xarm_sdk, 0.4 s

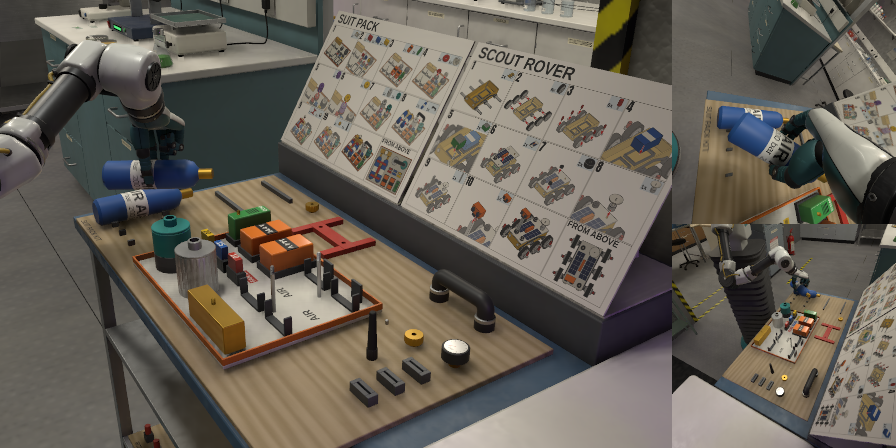R 418 -298 104, -1 -1 -100, 82 57 -2, 42, tips 15 18 124, 23 75 125, 6 75 125, -10 43 56, -22 42 51. Base. Camera -328 -1236 535, 73 54 -42, 59 -81 0
arm.set_servo_cartesian([417.5, -297.6, 104.2, -179.1, -0.2, 124.8])
arm.set_gripper_position(373)
arm.move_thumb(14.9, 17.8, 124.5)
arm.move_index(23.3, 75.0, 125.5)
arm.move_middle(5.9, 74.7, 124.9)
arm.move_ring(-10.1, 43.3, 55.5)
arm.move_little(-21.8, 41.7, 50.9)
base.move(0.0, 0.0, 0.0)

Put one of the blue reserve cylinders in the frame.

arm.set_servo_cartesian([425.8, -333.8, 123.1, -178.6, -0.5, 95.6])
arm.set_gripper_position(241)
arm.move_thumb(18.1, 53.8, 113.2)
arm.move_index(21.7, 56.3, 121.3)
arm.move_middle(5.4, 57.3, 119.0)
arm.move_ring(-10.4, 42.8, 55.6)
arm.move_little(-21.4, 41.4, 51.3)
base.move(0.1, 0.1, 0.0)
